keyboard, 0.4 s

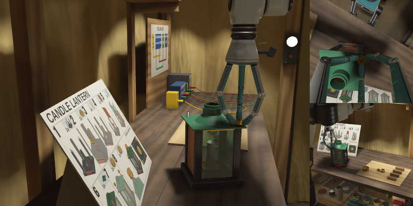R 214 221 792, 0 100 0, -28 0 -96, 18, tips 0 -15 198, 14 8 199, -12 7 198. Camera 402, 0 22 98, 100 0 0

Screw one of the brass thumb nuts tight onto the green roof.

> e23 z4 index -1 2 0
